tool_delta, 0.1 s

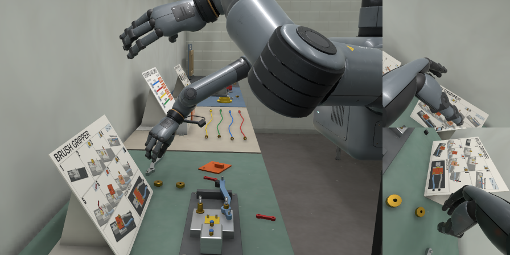R -121 402 1251, -35 93 12, -49 -7 -87, 29, tips 17 24 124, 26 70 125, 6 69 125, -13 40 66. L -90 5 853, -48 55 68, 80 -4 60, 96, tips 17 13 122, 29 -106 123, 6 -107 125, -18 -107 121. Base. Camera 505, 0 23 97, 100 0 0

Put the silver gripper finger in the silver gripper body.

R488487505501500518501t500500500i500500500m500501500r500500500 L500500500 B500500500
